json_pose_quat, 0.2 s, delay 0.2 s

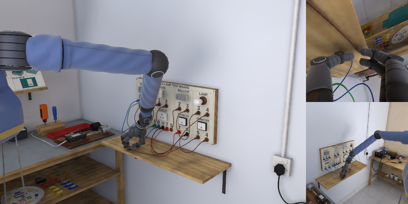R 879 -331 844, 25 48 -84, -62 74 25, 14, tips 0 -19 159, 15 17 160, -15 18 160. Base. Camera -832 -1059 1577, 92 31 -24, 32 -95 -1
{"arm": {"position": [0.879, -0.331, 0.844], "rotation": [0.200, -0.298, 0.912, 0.200], "gripper": 0.014, "thumb": [0.000, -0.019, 0.159], "index": [0.015, 0.017, 0.160], "middle": [-0.015, 0.018, 0.160]}, "base": [0.000, 0.000, 0.000]}

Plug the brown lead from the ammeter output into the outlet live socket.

{"arm": {"position": [0.878, -0.332, 0.828], "rotation": [0.203, -0.299, 0.911, 0.198], "index": [0.015, 0.018, 0.160]}}
